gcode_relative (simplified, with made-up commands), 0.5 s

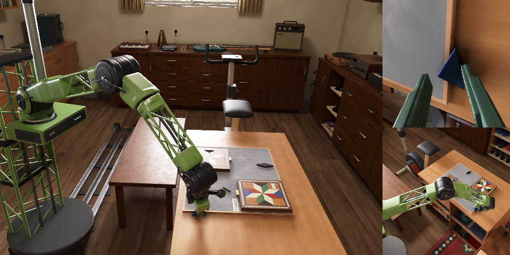R 988 -243 28, -12 43 -89, 51 -75 -43, 39. Base. Camera 1243 -1199 831, -27 87 -42, 95 30 2

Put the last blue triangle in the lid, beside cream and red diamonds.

G91 G1 X0.4 Y5.7 Z-10.5 A0.0 B0.0 C-0.5 S26.2
